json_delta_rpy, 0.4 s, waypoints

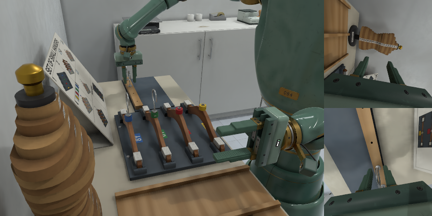R 359 -587 53, 0 0 -100, 94 -34 0, 30. L 540 78 189, 93 -36 0, 0 0 100, 52. Base. Camera 869 322 487, -53 -70 -49, -80 60 0

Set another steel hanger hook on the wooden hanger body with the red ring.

{"right": {"position": {"x": -0.6, "y": -0.7, "z": 0.5}, "grip": 0.00}, "left": {"position": {"x": 0.0, "y": 0.0, "z": -0.1}}, "base": {"forward": 0.0, "left": 0.2, "turn_left": 0.0}}
